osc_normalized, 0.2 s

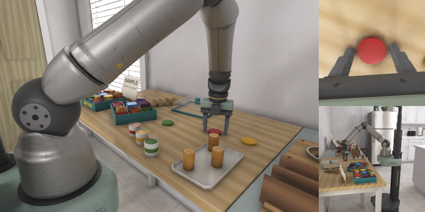R 572 -46 14, 1 0 -100, 43 -90 0, 64. Base. Camera -39 -409 339, 63 71 -31, 74 -67 -1

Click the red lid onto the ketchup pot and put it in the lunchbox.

[0.000, 0.000, 0.000, 0.000, 0.000, 0.000, 0.56, 0.000, 0.000, 0.000]
